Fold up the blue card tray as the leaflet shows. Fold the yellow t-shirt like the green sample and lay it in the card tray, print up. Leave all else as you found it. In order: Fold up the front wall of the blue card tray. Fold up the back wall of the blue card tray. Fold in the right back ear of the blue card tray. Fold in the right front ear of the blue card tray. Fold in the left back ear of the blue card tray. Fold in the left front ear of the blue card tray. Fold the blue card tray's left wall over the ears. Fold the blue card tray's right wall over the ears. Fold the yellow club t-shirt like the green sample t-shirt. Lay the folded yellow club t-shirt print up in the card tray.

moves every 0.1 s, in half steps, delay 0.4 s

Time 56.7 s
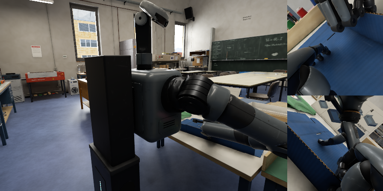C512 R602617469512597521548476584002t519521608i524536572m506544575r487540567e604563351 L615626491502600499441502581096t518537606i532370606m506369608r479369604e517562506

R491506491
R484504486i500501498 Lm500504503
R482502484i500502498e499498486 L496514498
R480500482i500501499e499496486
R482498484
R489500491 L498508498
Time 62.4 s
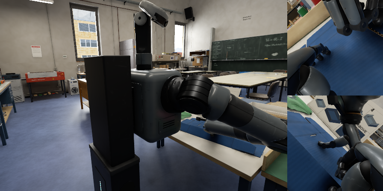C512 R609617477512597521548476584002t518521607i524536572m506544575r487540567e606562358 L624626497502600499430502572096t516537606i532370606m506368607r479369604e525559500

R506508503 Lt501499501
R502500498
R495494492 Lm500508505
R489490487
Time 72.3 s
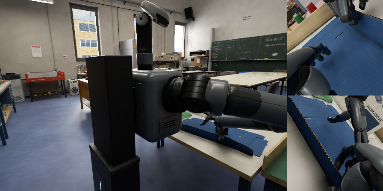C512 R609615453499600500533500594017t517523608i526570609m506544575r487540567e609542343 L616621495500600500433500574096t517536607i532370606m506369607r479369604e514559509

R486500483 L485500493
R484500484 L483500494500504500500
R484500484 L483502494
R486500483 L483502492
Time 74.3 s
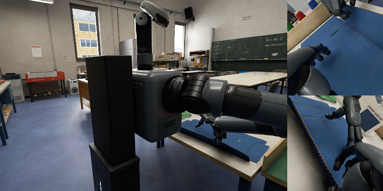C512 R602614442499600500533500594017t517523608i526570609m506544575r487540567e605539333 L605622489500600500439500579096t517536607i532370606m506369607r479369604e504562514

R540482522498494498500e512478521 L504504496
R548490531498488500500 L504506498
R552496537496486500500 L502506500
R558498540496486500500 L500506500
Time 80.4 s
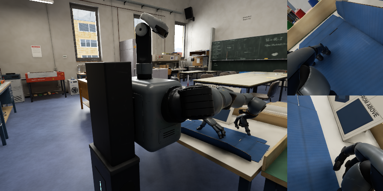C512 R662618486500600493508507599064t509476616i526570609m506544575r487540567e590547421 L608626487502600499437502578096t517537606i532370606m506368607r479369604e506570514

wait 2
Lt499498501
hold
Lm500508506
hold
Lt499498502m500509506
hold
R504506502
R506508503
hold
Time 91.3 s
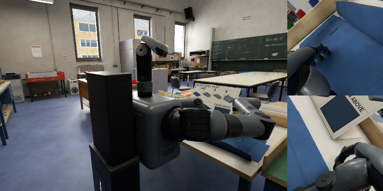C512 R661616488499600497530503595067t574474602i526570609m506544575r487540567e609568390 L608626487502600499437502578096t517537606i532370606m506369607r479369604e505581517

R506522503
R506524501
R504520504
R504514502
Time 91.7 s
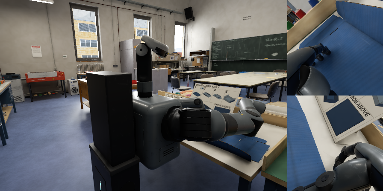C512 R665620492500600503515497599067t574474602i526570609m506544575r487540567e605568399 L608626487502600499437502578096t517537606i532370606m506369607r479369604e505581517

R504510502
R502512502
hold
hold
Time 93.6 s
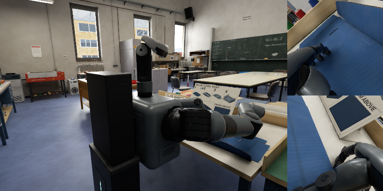C512 R664626491501600504515496599067t574473601i526570608m506544575r487540567e605571398 L608626487502600499437502578096t517537606i532370606m506369607r479369604e505581517

hold
hold
R500506500
R498504498
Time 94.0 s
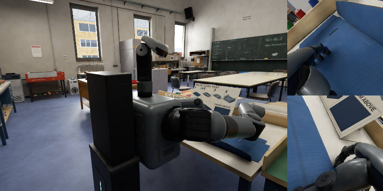C512 R664626491501600504515496599068t574473601i526571609m506544575r487540567e606572397 L608626487502600499437502578096t517537606i532370606m506369607r479369604e505581517

R498502498 Lt500495504
R498500500
R498496500
R498492500
R498490500
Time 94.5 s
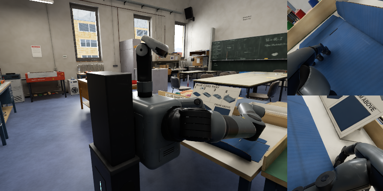C512 R664626490501600504515496599068t574473601i526572609m506544575r487540567e606572396 L608626487502600499437502578096t517537606i532370606m506369607r479369604e505581517

R496488500
R496486500
R494484499
R492482499
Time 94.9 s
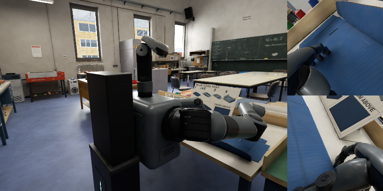C512 R664625490501600503516497599069t574473601i526573610m506544575r487540567e607572395 L608626487502600499438502578096t517537606i532370606m506369607r479369604e505581517

R492482497 Lt499494504
hold
R496492502 L496524502503498506500t499494505m500508505
hold
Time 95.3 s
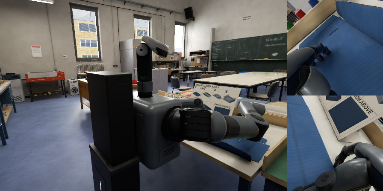C512 R663622490501600503516497599070t574473601i526574611m506544575r487540567e607571394 L608626487502600499438503578096t517537606i532370606m506369607r479369604e505581517

R494496505 L496524504
hold
Lm500507505
hold
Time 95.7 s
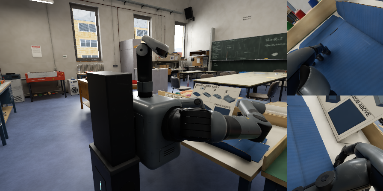C512 R663620489501600503516497599070t574473601i526574611m506544575r487540567e608570392 L608626487502600499438503578096t517537606i532370606m506370607r479369604e505581517

R494490501
R490484499e508490485
R488482497
R487484495
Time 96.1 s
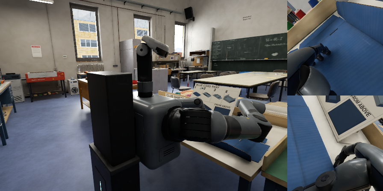C512 R662620489501600503516497599070t574473601i526574611m506544575r487540567e608570392 L607626487502600499438503578096t517537606i532370606m506369607r479369604e505581517

R485484493
R483484492
R483486490 L498524502
R483490488
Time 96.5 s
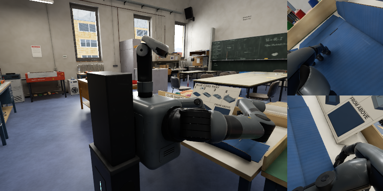C512 R661617488501600503516497599070t574473601i526574611m506544575r487540567e609569389 L607626487502600499438502578096t517537606i532370606m506369607r479369604e505581517

R481494488
R481496488
R480500486 Lm500507505
R478504484498498500500
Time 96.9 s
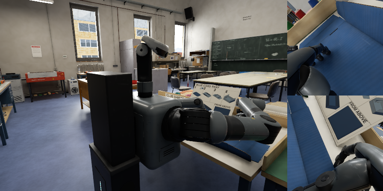C512 R659614486501600504516496599070t574473601i526574611m506544575r487540567e611569385 L607626487502600499437502578096t517537606i532370606m506369607r479369604e505581517

R478508484
R480512484
R482516484 Lt501495504
R484516484
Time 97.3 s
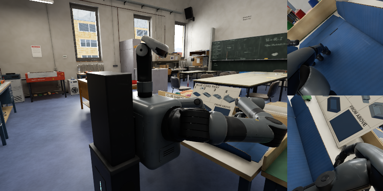C512 R655611483501600504516495599070t574472601i526574610m506544575r487540567e612569379 L607626487502600499437502578096t516537606i532370606m506369608r479369604e505581517

R486518485
R487516487 Lm500507504
R485518488
R487520487
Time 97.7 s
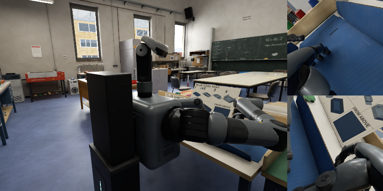C512 R651612480501600504516496599069t574472601i526573609m506544575r487540567e613569374 L607626487502600499437502578096t516537606i532370606m506369608r479369604e505581517

R489520489
R491520489
R491520491
R493520493
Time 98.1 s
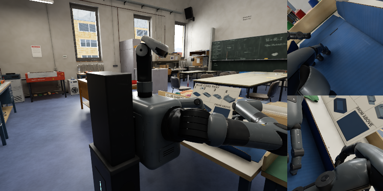C512 R648614477501600504516496599069t574472601i526572609m506544575r487540567e613570370 L607626487502600499437502578096t517537606i532370606m506369607r479369604e505581517

R497516494
Lm500506504
hold
hold
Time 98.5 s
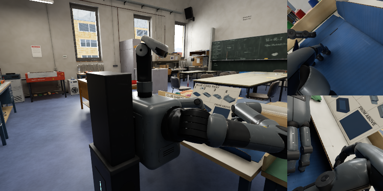C512 R646616476501600504515496599069t574472601i526572609m506544575r487540567e612571367 L607626487502600499437502578096t517537606i532370606m506369607r479369604e505581517

R502512498 Lt501495504
R502514498
R508506503
R515498510e504486516 Lt502495504
R522490518e502486524
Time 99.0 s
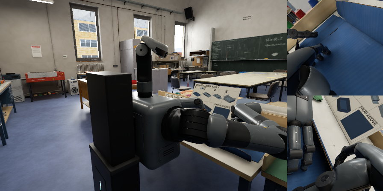C512 R645617475501600504515496599069t574472601i526572609m506544575r487540567e612572366 L607626487502600499437502578096t517537606i532370606m506369607r479369604e505581517

R526488521
R531490523
R531494527
R531498529 L496524504
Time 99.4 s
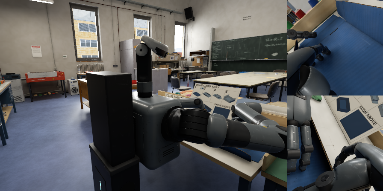C512 R646616476501600504515496599068t574472601i526571609m506544575r487540567e612571367 L607626487502600499437502578096t517537606i532370606m506369607r479369604e505581517

R529498527
R527490523
R522476518
R511460505 Lt501495504
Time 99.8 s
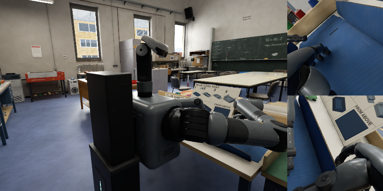C512 R652614480500600503515497599068t574472601i526570609m506544575r487540567e612569374 L607626487502600499438502578096t517537606i532370606m506369607r479369604e505581517

R501452492
R499466490
hold
hold
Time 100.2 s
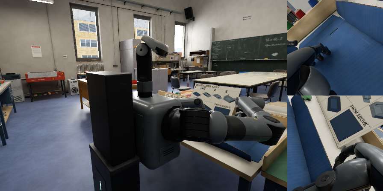C512 R657611485501600503515497599068t574472601i526570609m506544575r487540567e612568382 L607626487502600499438502578096t517537606i532370606m506369607r479369604e505581517

hold
Rt503502499i500503502m500500501
Rt516527500i502520507m500502516r500499506
R504504500t523571492i504547504m500527543r500509533 L498524502
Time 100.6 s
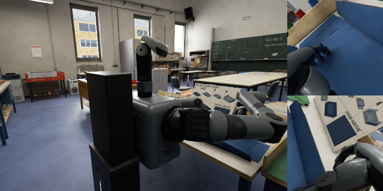C512 R656603483501600504515496599068t574472601i526570609m506544575r487540567e612565380 L607626487502600499437502578096t517537606i532370606m506369607r479369604e505581517

Rt503605480i505556494m500578543r497550552 Lt501496504
Rt473600475i505550481m500598514r492593530
Rt464564482i503524486m500581481r491593495
Ri501510491
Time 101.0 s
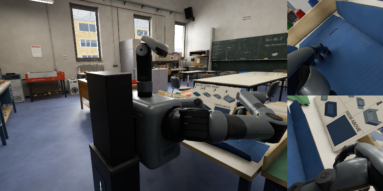C512 R656603484501600504515496599060t585487601i527582615m506544586r487539571e612565380 L607626487502600499437502578096t517537606i532370606m506369607r479369604e505581517

Rt488507499i500501498m500511490
Rt496496507i499494506m500477515r501495504
Rt492489514i498486512m500420519r505452522
Rt484483517i497475518m500394480r508407502 Lt501496503
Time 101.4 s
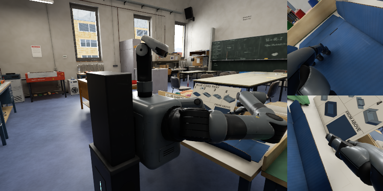C512 R657603483501600504515496599029t570597575i533639601m506646608r479633607e612565380 L607626487502600499437502578096t517537606i532370606m506369607r479369604e505581517

Rt475483513m500421443r507409455 Lm500506505
Rt481489506r504446443
Rt489494502i499493503r500487462
Rt497496502m500500493
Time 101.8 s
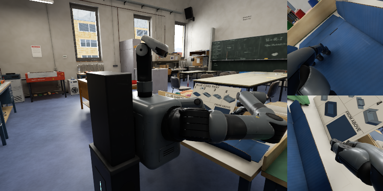C512 R656603483501600504515496599003t559593585i532630609m506596626r482612617e612565380 L607626487502600499437502578096t517537606i532370606m506369607r479369604e505581517

Rt498498501r500501494
R515500486494504503500i500499501
R532492458483510506500t499500499 Lm500506504
R546488437475516507500 L498522502
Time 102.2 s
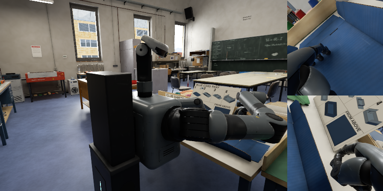C512 R656603483501600504515496599000t537579594i530612620m506540566r487536564e612565380 L607626487502600499437502578096t517537606i532370606m506369608r479369604e505581517

R549488431473518509500e504464502
R549486433473518509500 L498520502
R551486432473518507500
R549488433471518507500 L498518502m500506503
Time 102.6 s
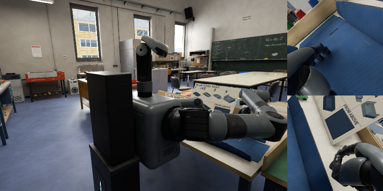C512 R659602479499600498519502598000t536577595i530610621m506540565r487538560e613563380 L607626487502600499437502578096t517537606i532370606m506369608r479369604e505581517

R549488433471518509500
R537500448479512506500
R517524474488506503500
R506540495 L498516504t501497503
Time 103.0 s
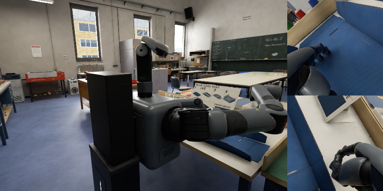C512 R670599461490597477533525591000t536577594i530610621m506540565r487538559e613557381 L607626487502600499437502578096t517537606i532370606m506369608r479369604e505581517

R500546502
R500546502
R502546500
R497534494 Lt500497503
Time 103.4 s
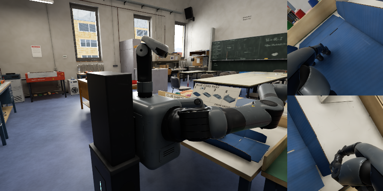C512 R676600451484593466539538584000t536577594i530610621m506540565r487538559e612554386 L607626487502600499437502578096t517537606i532370606m506369607r479369604e506581517

R488518483
R479504474e509500437
R473500469e509498433 Lt500497502
R465494470e505494431 L498518502
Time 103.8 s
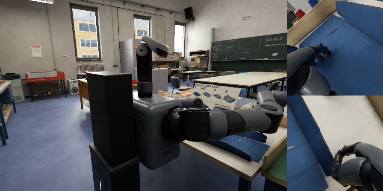C512 R676609451484593466539538584000t536577594i530610621m506540565r487538559e612558385 L607626487502600499438502578096t517537607i532370606m506369607r479369604e506581517

R457488474
R452486483 Lt500497502
R449486491
R448486499i500499500
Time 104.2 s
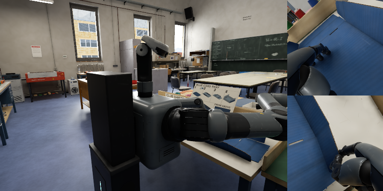C512 R670610445485593466539537584000t536577594i530610621m506540565r487538559e614559374 L607626487501600499438502578096t517537606i532370606m506369607r479369604e506580517

R448488507
R452490517
R454494525500500500500
R457496533
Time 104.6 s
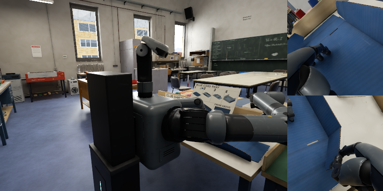C512 R659606442485593466539537584000t536577594i530611621m506540565r487538559e614558362 L607626487502600499437502578096t517537606i532370606m506369607r479369604e506581517

R462498536
R470502539 Lt501498502
R478504540
R484506538
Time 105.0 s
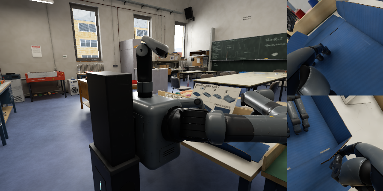C512 R649604446485593466539537584000t536577594i529610621m506540565r487538559e614557359 L607626487502600499437502578096t517537606i532370606m506369607r479369604e506581517

R488506535 Lm500505504
R493506529 L496516504
R496506523
R499506514i500501500
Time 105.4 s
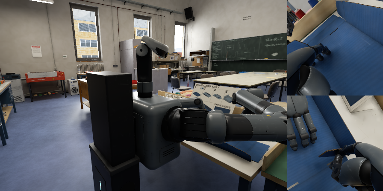C512 R643604453485593466539537584000t536577594i529610621m506540565r487538559e614558364 L607626487502600499437502578096t517537606i532370606m506369607r479369604e506581517

R501502508
Lm500506504
hold
hold
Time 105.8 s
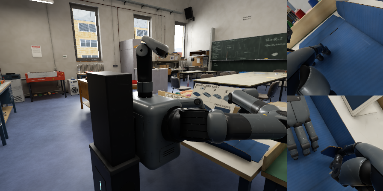C512 R640605459484593466539537584000t536577594i529609621m506540565r487538559e614559369 L607626487502600499437502578096t517537606i532370606m506369607r479369604e505581517

hold
hold
R502500500
hold
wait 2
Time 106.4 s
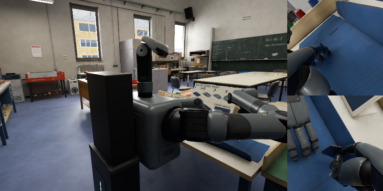C512 R640605460485593466539537584000t536577594i530610621m506540565r487538559e614559370 L607626487502600499437502578096t517537606i532370606m506369607r479369604e505581517

R501504508 L498516502
R501504514
R502504516
R501504510i500500499
R501502492
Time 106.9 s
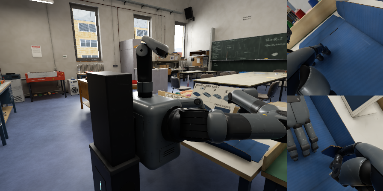C512 R640605460485593466539537584000t536577594i530610621m506540565r487538559e614559369 L607626487502600499437502578096t517537606i532370606m506369607r479369604e505581517

R505498473e501492472 Lm500506503
R512494459i500499500e502486464
R517494452i500501500 Lt500498501
R525496451
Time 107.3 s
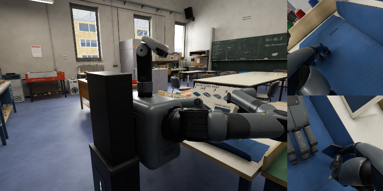C512 R640605462485593466539537584000t536577594i529610621m506540565r487538559e614559372 L607626487502600499437502578096t517537606i532370606m506369608r479369604e505581517

R533498454
R540504460
R545506467
R546504475
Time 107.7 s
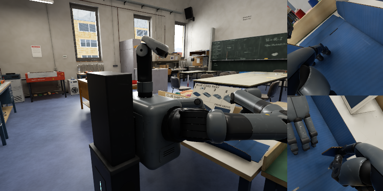C512 R642604454485593466539537584000t536577594i529609620m506540565r487538559e614557364 L607626487502600499437502578096t517537606i532370606m506369607r479369604e505581517

R541498484
R535482490 Lt501499501
R528466495
R516454498
